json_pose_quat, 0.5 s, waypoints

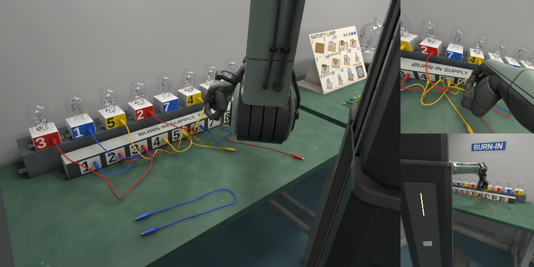R 312 -372 110, 24 21 -95, 65 -76 0, 0, tips 23 46 129, 26 62 131, 8 52 83, -13 48 74. Base. Camera 9 427 554, 34 -79 -51, -92 -39 0
{"arm": {"position": [0.312, -0.372, 0.110], "rotation": [0.057, -0.926, -0.341, -0.153], "gripper": 0.000, "thumb": [0.023, 0.046, 0.129], "index": [0.026, 0.062, 0.131], "middle": [0.008, 0.052, 0.083], "ring": [-0.013, 0.048, 0.074]}, "base": [0.000, 0.000, 0.000]}

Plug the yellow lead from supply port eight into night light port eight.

{"arm": {"position": [0.292, -0.409, 0.149], "rotation": [0.046, -0.927, -0.351, -0.120], "thumb": [0.023, 0.054, 0.125], "index": [0.027, 0.054, 0.126], "middle": [0.008, 0.053, 0.077], "ring": [-0.013, 0.050, 0.069]}}
